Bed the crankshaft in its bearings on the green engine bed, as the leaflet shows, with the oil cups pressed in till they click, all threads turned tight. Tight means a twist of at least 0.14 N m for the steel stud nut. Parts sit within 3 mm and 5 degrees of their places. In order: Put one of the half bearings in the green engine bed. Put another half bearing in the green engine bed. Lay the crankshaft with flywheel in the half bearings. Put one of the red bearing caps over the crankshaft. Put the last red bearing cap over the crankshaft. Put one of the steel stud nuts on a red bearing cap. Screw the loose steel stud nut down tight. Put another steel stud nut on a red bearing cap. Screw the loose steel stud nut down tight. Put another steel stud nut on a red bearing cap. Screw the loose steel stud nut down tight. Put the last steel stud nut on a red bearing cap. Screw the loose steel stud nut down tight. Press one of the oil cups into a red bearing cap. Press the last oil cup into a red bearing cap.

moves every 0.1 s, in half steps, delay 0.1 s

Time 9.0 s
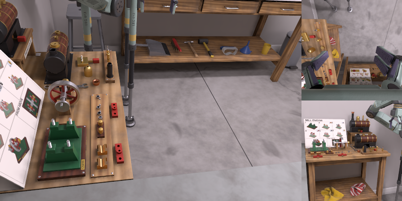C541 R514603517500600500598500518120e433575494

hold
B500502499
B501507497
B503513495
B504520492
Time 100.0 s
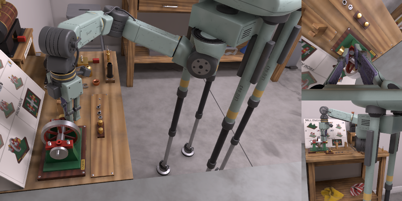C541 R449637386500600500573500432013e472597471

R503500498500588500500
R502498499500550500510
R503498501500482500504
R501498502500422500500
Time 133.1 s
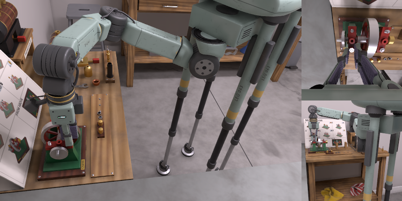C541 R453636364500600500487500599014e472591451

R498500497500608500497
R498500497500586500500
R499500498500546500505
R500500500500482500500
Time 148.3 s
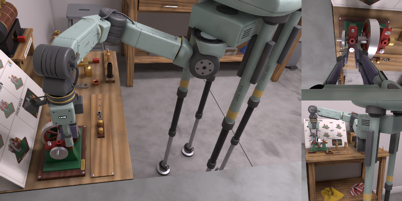C541 R453637364500600500476500597015e472593451

R500502496500608500500
R498500497500608500495
R498500497500584500500
R499500498500542500510
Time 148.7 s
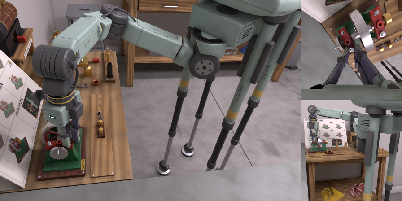C541 R453637363500600500548500588014e473588450

R500500500500476500504
R502500503500420500500
R500502504500392500500
R499500505500392500500
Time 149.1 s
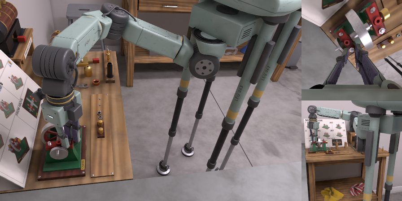C541 R453637363500600500523500597018e472590451

R499500503500420500500
R501500502500458500492
R502500499500524500500e499502498
R501500497500580500500
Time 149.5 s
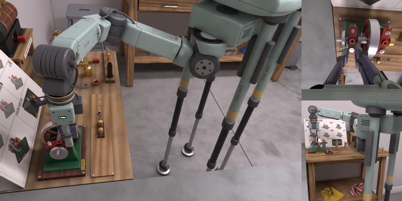C541 R453637364500600500476500597015e472592451

R500500496500608500500
R498500497500606500500
R498500497500582500500
R499500498500542500505
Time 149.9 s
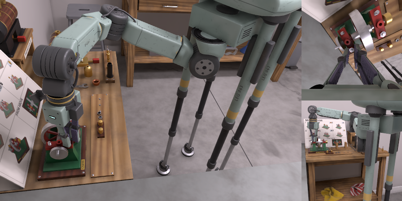C541 R453637363500600500541500591013e473589451

R500500500500478500500
R502500503500420500500
R500500504500392500500
R500500504501394502492
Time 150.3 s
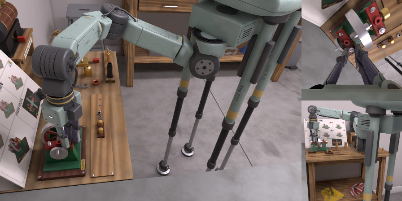C541 R453637363500600500533500594018e473589451

R499500503500428500500
R501500502500470500500
R500500500500492500500
hold
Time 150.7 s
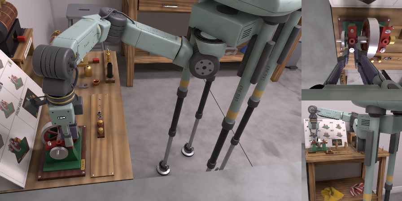C541 R453637364500600500481500598014e472592451

hold
hold
hold
R502500499500542500500
R501500497500584500500e503490498
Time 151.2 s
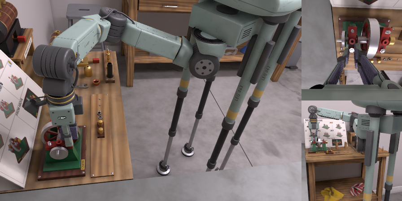C541 R453637364500600500482500598013e472591451

R501500497500604500500
R501500497500598500500
R499500498500562500500
R500500500502518499510
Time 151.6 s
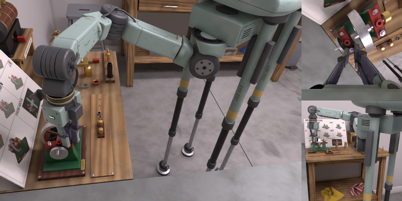C541 R453637363500600500544500590013e473589451

R501500502502460499505
R502500503500412500500
R500500504500390500500
R500500504500392500500
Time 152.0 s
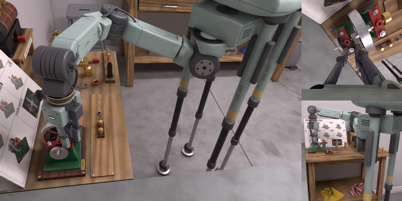C541 R453637364500600500514500599018e472591451

R499500503500430500500
R500500500500476500492
R501500497500538500500
R501500497500586500500
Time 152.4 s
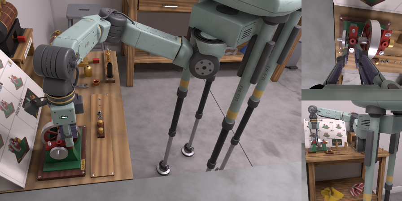C541 R453637364500600500477500597015e472592451

R500500496500608500500e505486497
R500500496500606500496
R501500497499574498505
R502500499499526498510
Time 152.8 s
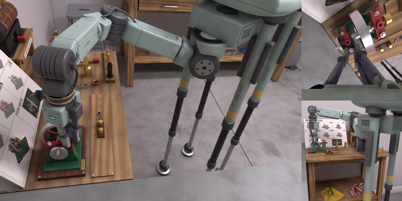C541 R453637363500600500540500592013e473589450

R503500501500462500505
R502500503500414500500
R500500504500390500500
R499500505500392500500
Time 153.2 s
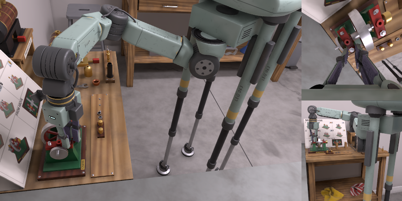C541 R453637363500600500514500599018e472591451

R499500503500430500500
R501500502500474500492
R501500497500536500500
R500500496500586500500
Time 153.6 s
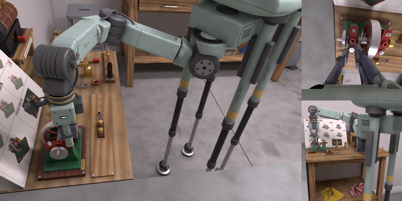C541 R453637364500600500473500596015e472593451

R500500496500608500500
R498500497500606500495e505484497
R498500497500572500500
R499500498500524500510
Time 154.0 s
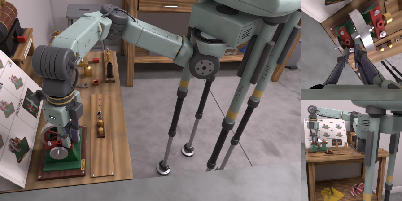C541 R453637363500600500541500591014e473589450

R501500502500464500504
R500500504500414500500
R500500504500392500500
R500500504500394500500
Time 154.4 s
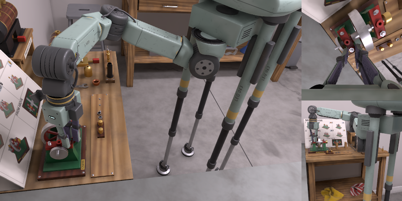C541 R453637363500600500524500597018e472590451

R499500503500430500500
R500500500500474500492
R501502497500536500500
R501502497500586500500
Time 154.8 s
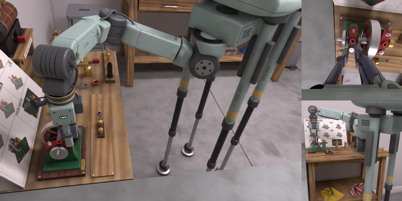C541 R453637364500600500473500596015e472593451

R500500496500610500500
R500500496500608500500e505484497
R499500498500574500500
R500500500500524500505
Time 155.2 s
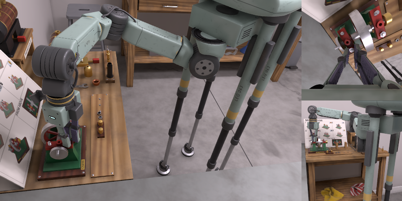C541 R453637363500600500547500588013e473589450

R501500502500462500500
R502500503500414500500
R500500504500390500500
R499500503500394500500
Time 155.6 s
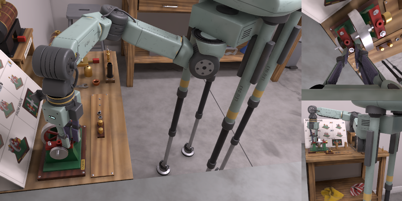C541 R453637364500600500515500599018e472591451

R499500503500428500500
R500500500500476500492
R499500498500536500500
R500500496500586500500
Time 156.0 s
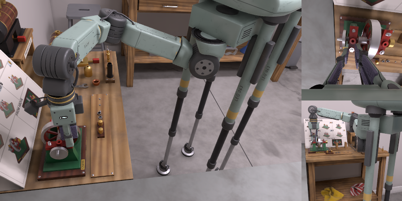C541 R453637364500600500473500596017e472593451

R500500496500608500500
R500500496500606500500e504486495
R501500497500572500500
R500500500500524500510
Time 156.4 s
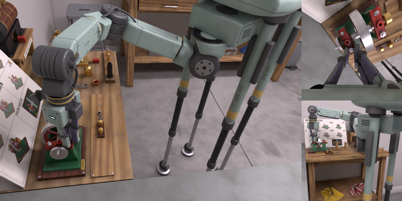C541 R453637363500600500547500588013e473589450

R501500502500468500505
R502500503500422500500
R502500503500398500500
R499502503500404500492
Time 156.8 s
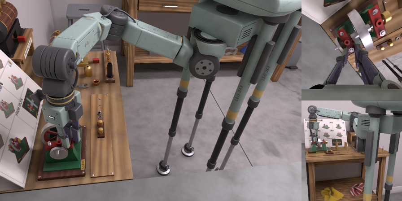C541 R453637363500600500527500596018e472590451

R499500503500436500500
R498500501500474500500
R500500500
R500500500500500500495
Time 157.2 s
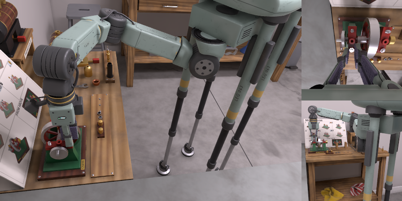C541 R453637364500600500480500598014e472593451

hold
hold
R499500498500540500500
R501500497500578500500
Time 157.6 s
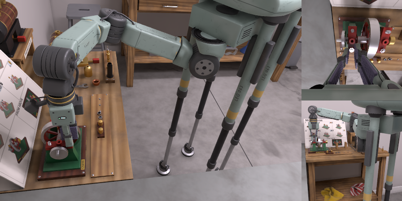C541 R453637364500600500480500598014e472593451

R500500496500596500500
R498500497500590500500
R499500498500560500500
R500500500500516500510
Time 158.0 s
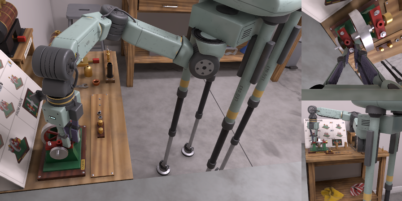C541 R453637363500600500539500592014e473589450

R501500502500460500504
R502500503500416500500
R500500504500396500500
R499500503500400500500e493524500
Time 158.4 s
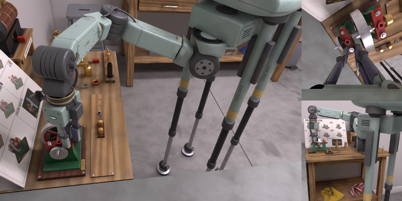C541 R453637363500600500520500598018e472590451

R499500503500432500500
R500500500500478500492
R499500498501538502500
R501500497500584500500
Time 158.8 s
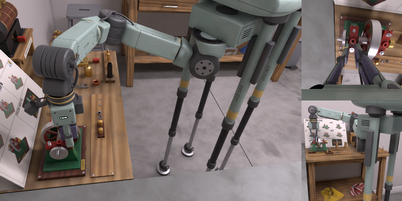C541 R453637364500600500472500596015e471593451

R500500496500606500500
R500500496500604500500
R499500498500566500497
R500500500500520500505
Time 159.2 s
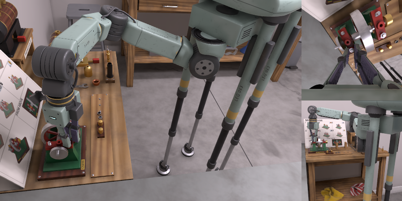C541 R453637363500600500537500593013e473590450

R501500502500460500500
R502500503500416500500
R500500504500396500500
R499500503500398500500
